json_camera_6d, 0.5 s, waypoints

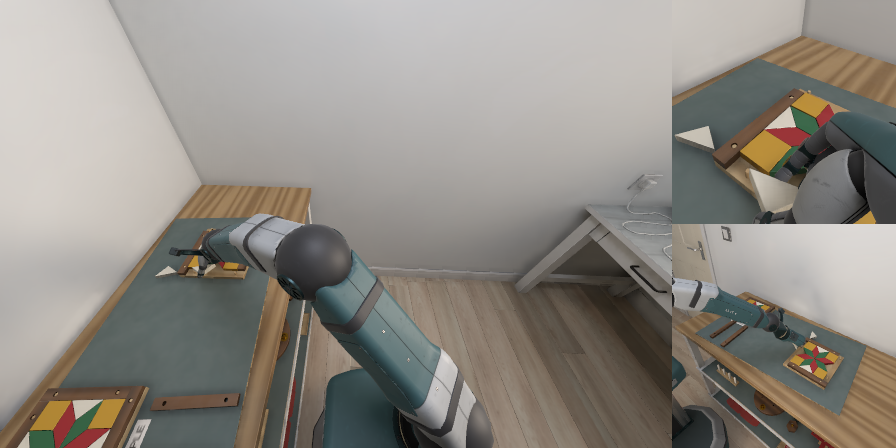R -423 140 711, -50 77 40, -22 -56 80, 19, tips 15 22 124, 15 68 125, 7 43 71. Base. Camera 680, 0 -71 -71
{"arm": {"position": [-0.423, 0.140, 0.711], "rotation": [-0.839, -0.308, -0.448, -0.222, -0.559, 0.799], "gripper": 0.019, "thumb": [0.015, 0.022, 0.124], "index": [0.015, 0.068, 0.125], "middle": [0.007, 0.043, 0.071]}, "base": [0.000, 0.000, 0.000]}

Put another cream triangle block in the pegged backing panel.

{"arm": {"position": [-0.416, 0.033, 0.821], "rotation": [-0.849, -0.449, -0.279, -0.008, -0.516, 0.856], "gripper": 0.004, "thumb": [0.016, 0.025, 0.124], "index": [0.015, 0.066, 0.125], "middle": [0.007, 0.043, 0.070]}, "base": [0.000, 0.000, 0.000]}
